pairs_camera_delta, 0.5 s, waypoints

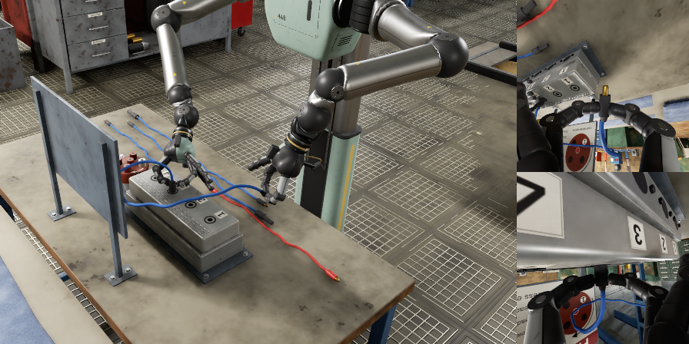R -239 37 1476, -9 88 -47, 100 7 -6, 16, tips 0 -20 129, 23 103 128, 0 14 132, -23 103 128. L 17 59 1260, -46 79 40, 20 53 -82, 8, tips 0 16 128, 23 -104 128, 0 -10 131, -23 -103 128. Base. Camera 1838, 5 -84 -54

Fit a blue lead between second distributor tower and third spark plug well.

R: position x=-3 y=-72 z=+38 rotation rx=+2.3 ry=-1.1 rz=-0.4 grip=+12 thumb thumb_x=+0 thumb_y=-4 thumb_z=+0 index index_x=+0 index_y=+0 index_z=+1 middle middle_x=+0 middle_y=+8 middle_z=-1 ring ring_x=+0 ring_y=+0 ring_z=+1 | L: position x=-74 y=-74 z=+74 rotation rx=+0.2 ry=+1.4 rz=+1.1 grip=-8 thumb thumb_x=+0 thumb_y=-8 thumb_z=-5 index index_x=+0 index_y=+0 index_z=+0 middle middle_x=+0 middle_y=+14 middle_z=-8 ring ring_x=+0 ring_y=+0 ring_z=+0 | base forward=+0 left=+0 turn_left=+0.0
